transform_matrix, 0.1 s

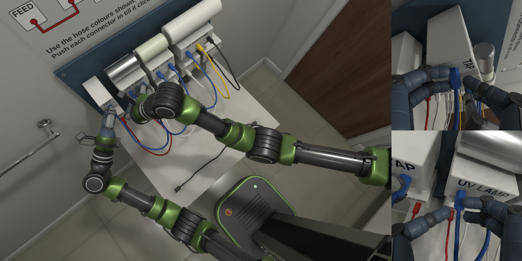R 787 201 321, 76 -7 -64, 20 -92 33, 16, tips 0 -17 129, 12 16 131, -12 16 131. L 801 280 324, 76 -64 -13, -20 -41 89, 16, tips 0 17 130, 12 -18 131, -12 -16 131. Base. Camera 417 254 991, 20 -20 -96, -65 -76 2
right matrix: 0.616 0.201 0.761 0.787 0.385 -0.921 -0.068 0.201 0.687 0.335 -0.645 0.321; gripper: 0.016; thumb: 0.000 -0.017 0.129; index: 0.012 0.016 0.131; middle: -0.012 0.016 0.131
left matrix: 0.623 -0.198 0.757 0.801 0.649 -0.408 -0.642 0.280 0.436 0.891 -0.126 0.324; gripper: 0.016; thumb: 0.000 0.017 0.130; index: 0.012 -0.018 0.131; middle: -0.012 -0.016 0.131
base: 0.000 0.000 0.000

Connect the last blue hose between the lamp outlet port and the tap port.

right matrix: 0.617 0.202 0.761 0.777 0.385 -0.921 -0.068 0.200 0.686 0.334 -0.646 0.326
left matrix: 0.625 -0.201 0.754 0.792 0.647 -0.407 -0.645 0.286 0.437 0.891 -0.124 0.325; index: 0.012 -0.022 0.135; middle: -0.012 -0.013 0.130
